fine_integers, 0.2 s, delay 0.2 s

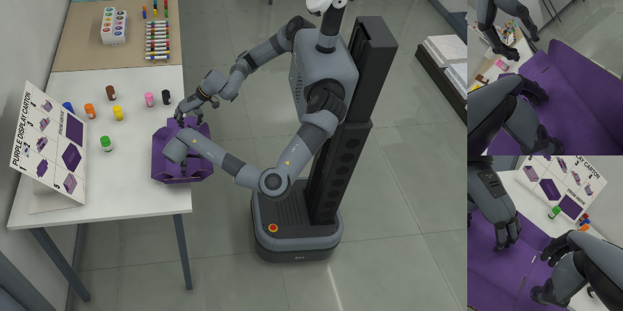R 526 -11 894, 0 0 -100, 100 4 0, 47, tips 17 15 123, 26 78 125, 6 78 124, -15 79 121. L 559 132 818, 1 -2 -100, -6 100 -2, 73, tips 18 -1 123, 27 -89 125, 6 -91 124, -17 -91 121. Base. Camera 453 1104 1989, -6 -65 -76, -100 7 2
52609,-1093,89398,21765,22633,-40,4689,1710,1479,12313,2639,7816,12456,560,7820,12445,-1541,7854,12119,55851,13162,81827,-976,31266,-248,7267,1759,-107,12298,2742,-8917,12521,560,-9131,12441,-1657,-9131,12080,0,0,0

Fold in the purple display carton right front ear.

47823,-6452,86550,21795,22644,-184,4711,1716,1464,12313,2622,7836,12457,560,7815,12448,-1567,7836,12116,55810,13314,80520,-968,31341,-607,7106,1736,-373,12366,2728,-8971,12511,560,-9060,12446,-1611,-9119,12078,-4,2,-2
